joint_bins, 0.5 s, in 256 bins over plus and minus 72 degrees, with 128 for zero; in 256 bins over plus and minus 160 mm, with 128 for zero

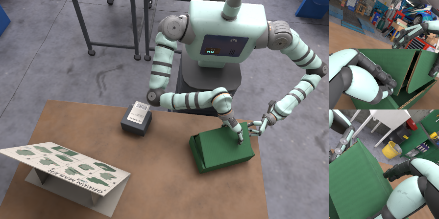R joints 54 21 -48 112 62 -98 62, 437 60 133, 6 6 -100, 72 69 8, 81, tips 13 -10 103, 18 84 106, 3 90 106. L joints 10 63 -38 119 142 -8 -10, 387 136 99, -4 -96 -27, -100 4 0, 0, tips 10 -36 102, 19 -39 104, 4 -42 105. Torso joints 251. Base. Camera 867 -256 1023, -52 1 -86, -5 100 4

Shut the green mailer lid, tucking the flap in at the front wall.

128 128 128 128 128 128 128 216 128 128 128 128 128 128 128 128 128 128 128 128 128 128 128 128 0 128 129 128 128 127 128 128 128 128 128 128 128 128
